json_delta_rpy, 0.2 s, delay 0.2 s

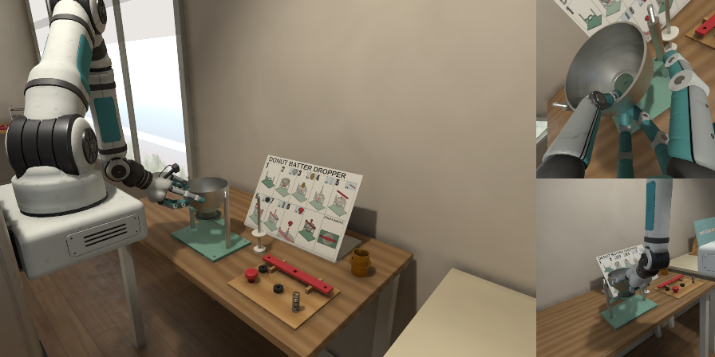R 459 245 183, 78 -11 -61, -60 9 -79, 15, tips 0 -24 152, 85 -28 147, 6 9 147, -7 8 147, -86 -28 147. Base. Camera -89 -682 609, 68 66 -32, 70 -72 -1

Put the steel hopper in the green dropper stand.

{"arm": {"position": {"x": 0.0, "y": 0.8, "z": -10.1}, "grip": 0.00}}
